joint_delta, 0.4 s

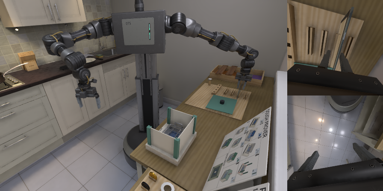R joints 80 36 -102 101 -74 -11 154, 491 -258 936, 0 0 -100, 0 100 0, 110. L joints 141 119 -145 12 -67 3 -33, -77 806 825, 0 0 -100, 46 89 0, 30. Torso joints 864. Base. Camera 1212 241 1413, -86 -19 -47, -18 98 -6

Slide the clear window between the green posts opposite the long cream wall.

L497499479507505520515473 B500500500
